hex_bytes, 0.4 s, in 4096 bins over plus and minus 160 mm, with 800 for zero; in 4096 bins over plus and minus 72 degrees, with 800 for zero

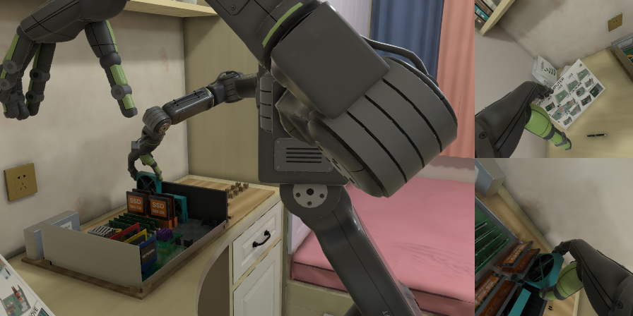R -289 383 1268, 22 93 29, -89 8 44, 76, tips 16 2 125, 23 93 125, 7 92 125, -10 43 56, -22 41 51. L -180 57 463, 0 100 2, 99 0 -11, 96, tips 15 12 123, 21 -106 124, 4 -106 125, -13 -107 122, -28 -104 102. Base. Camera 531, 0 25 97, 100 1 0

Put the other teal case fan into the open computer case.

87083F94C8467E07EB5E78008008008008008008008008008008008008008008007FE7F9802800800800000800800800800800800800800800800800800800800800800800800
